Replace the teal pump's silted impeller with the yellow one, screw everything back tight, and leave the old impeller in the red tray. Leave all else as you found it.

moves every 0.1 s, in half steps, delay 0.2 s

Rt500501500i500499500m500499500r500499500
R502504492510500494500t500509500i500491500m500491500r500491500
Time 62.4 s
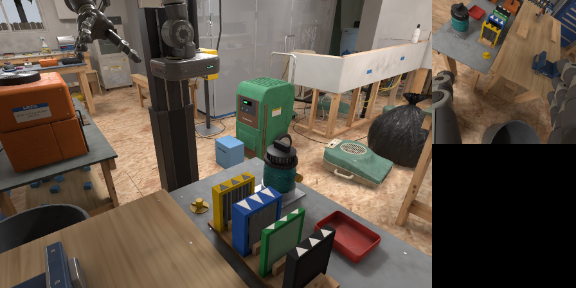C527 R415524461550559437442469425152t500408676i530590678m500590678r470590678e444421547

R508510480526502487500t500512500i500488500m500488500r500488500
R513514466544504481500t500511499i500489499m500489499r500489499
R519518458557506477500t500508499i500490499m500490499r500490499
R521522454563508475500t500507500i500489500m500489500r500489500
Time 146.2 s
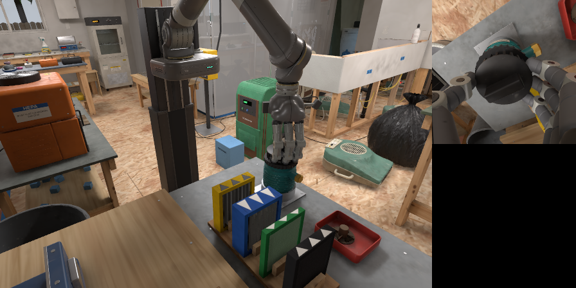C527 R546593417500600499482499402080t500447676i530541678m500550678r470542678e499467483

R502496502502606498500
R502496502502606498500
R502496502502606498500
R502496502502606498500
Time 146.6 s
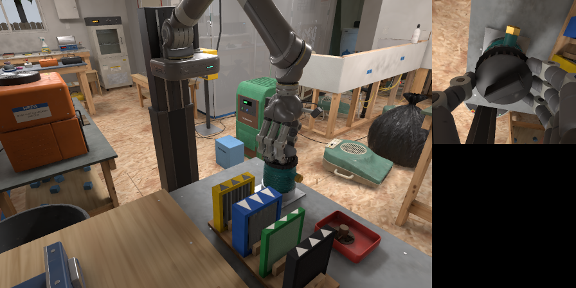C527 R546593417500600499416500446080t500447676i530541678m500550678r470542678e505467487

R502496502502606498500
R502496502500606498500
R502496502500606498500
R502496502500606498500e522506517
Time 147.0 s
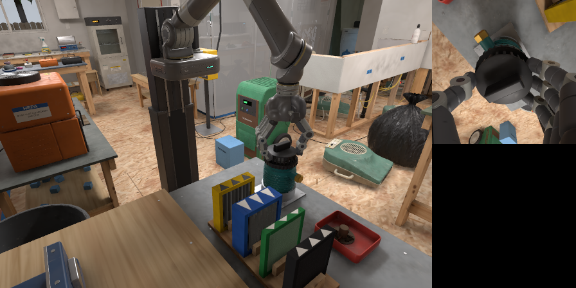C527 R546594417499600500403499524080t500447676i530541678m500550678r470542678e512469491

R502496500500606498500
R502496500500594498500
R502496502498578498500
R502496502498566498500
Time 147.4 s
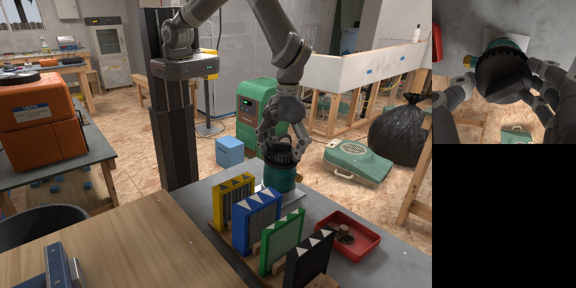C527 R546594417500600501447499585080t500447676i530541678m500550678r470542678e518472495

R502496502498556498500e528512521
R502496500498538500500
Rt500532494i500488497
R506496502498510498500
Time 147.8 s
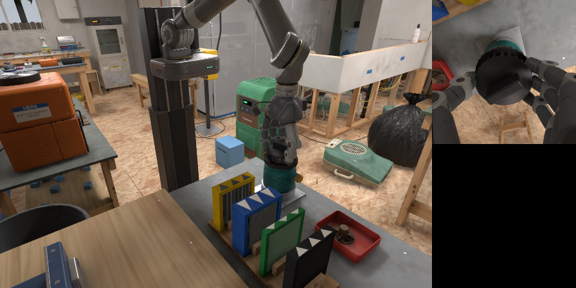C527 R545594417499600501482499598080t500447676i530539678m500550678r470543678e523474498

hold
Rt500529495i500490498m500480498r500483497
Rt500513499i500495499m500491499r500492499
Rt500499500i500501500m500501500r500501500
Rt500498500i500502500m500502500r500502500
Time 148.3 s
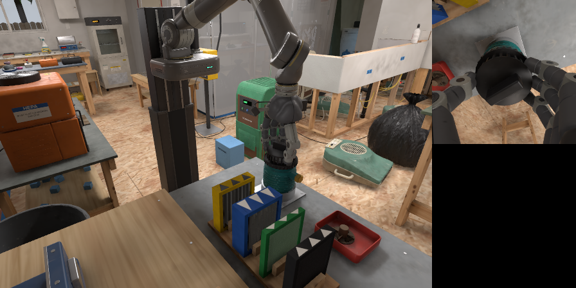C527 R545594417500600501482499598081t500446676i530539678m500551678r470543678e522474498

Rt500497500i500503500m500503500r500503500
Rt500497500i500503500m500503500r500504500
Rt500491500i500515500m500509500r500513500
Rt500485500i500526499m500515500r500518500
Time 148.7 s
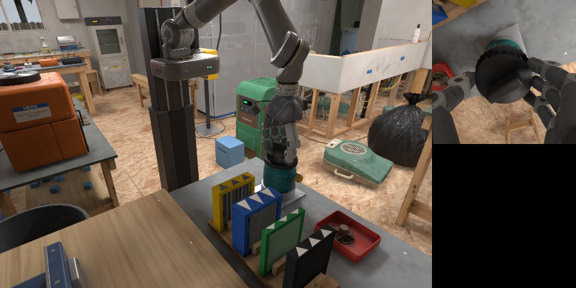C527 R546593417501600500486500599088t500443676i530544678m500554678r470546678e523474499

Rt500490500m500511500
Rt500496500i500511500m500504500
Ri500501500
hold
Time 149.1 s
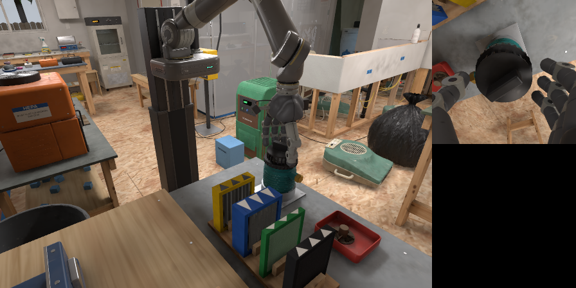C527 R547593417500600500486500599111t500432676i530567677m500566678r470563678e523474499

hold
R500488500e508500508
R500470500e512496518
R500446502494492496500e501468530
R496426504486482492500
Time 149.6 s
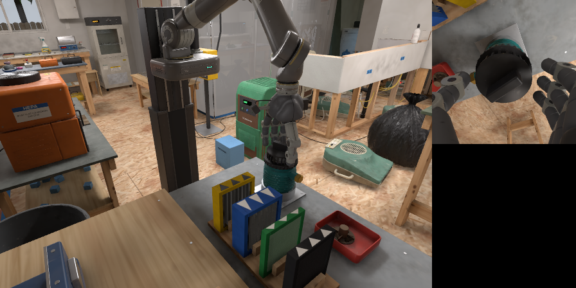C527 R546591417500600500486500599108t500433676i530565678m500565678r470564678e524473501

R492418510476470487500
R488424516466460485500
R483434526460456487500
R477442533458456489500
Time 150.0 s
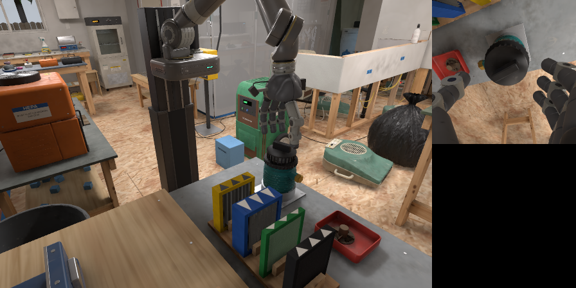C527 R546576418509599487470516594108t500433676i530565678m500565678r470564678e517455512

R477454533464464491500e407416534
R477470527472474495500e418440518
R481480524476480497500e430458510
R483482526478482497500e428466504
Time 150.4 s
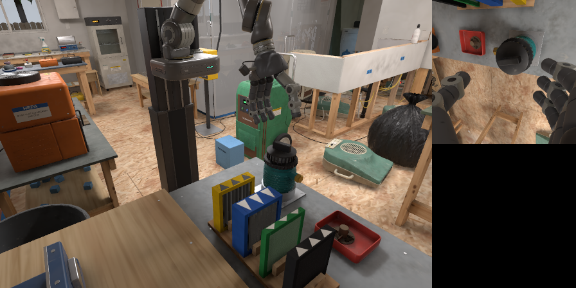C527 R542564425524590464447543573108t500433676i530565678m500565678r470564678e498436520

R483484524482484500500e430472496
R486488520486488500500e442482493
R490494516488490500500
R490496516490492500500
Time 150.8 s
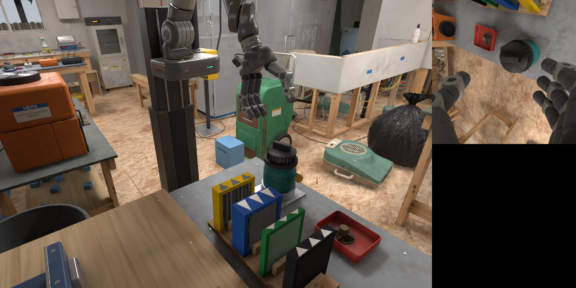C527 R538560430530583454438554557108t500433676i530565678m500565678r470564678e484430520

R488494516490492500500
R488492514488492500500
R490492514488492500500e462494497
R492492516490490500500e472494501
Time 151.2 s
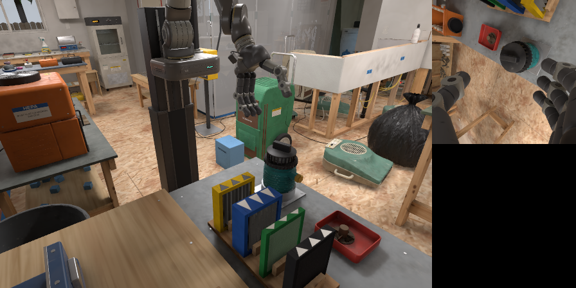C527 R536559433533579448435559548108t500433676i530565678m500565678r470564678e472428518

R492492520488490500500e472494503
R485490522484490500500e468494503
R486492520484490500500e472496503
R494496512492494500500e484498502
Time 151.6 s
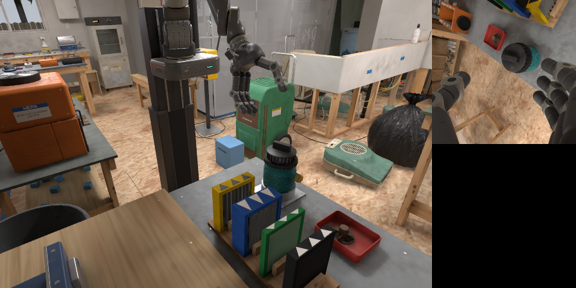C527 R533557437537574443431563537108t500433676i530565678m500565678r470564678e466427519

hold
hold
hold
hold
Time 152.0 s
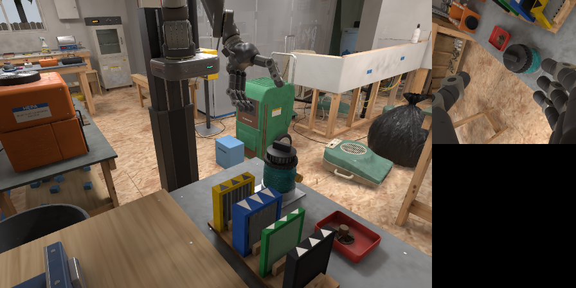C527 R532556439539571441430564531108t500433676i530565678m500565678r470564678e464427519

hold
R500502500
hold
hold
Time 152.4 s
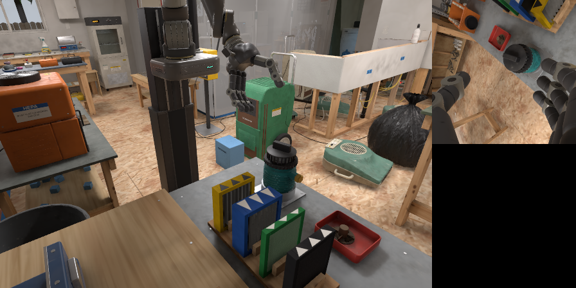C527 R532556439539571441430564531108t500433676i530565678m500565678r470564678e464427519

hold
hold
hold
hold
